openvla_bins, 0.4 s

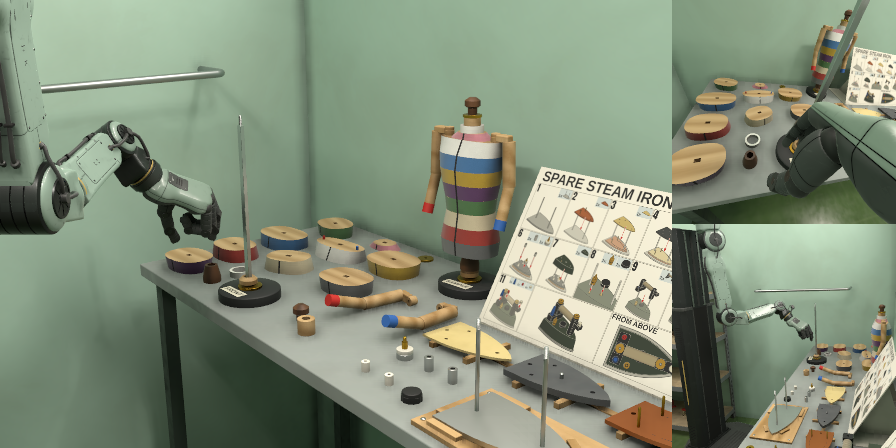R -280 19 1695, -1 77 64, 99 -6 9, 32, tips 19 21 149, 20 92 150, 8 52 89, -13 48 79. Base. Camera 598, -2 -96 -27

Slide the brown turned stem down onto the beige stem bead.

125 148 183 129 157 136 71 128 128 128 128 128 128 128 128 128 128 128 128 128 128 128
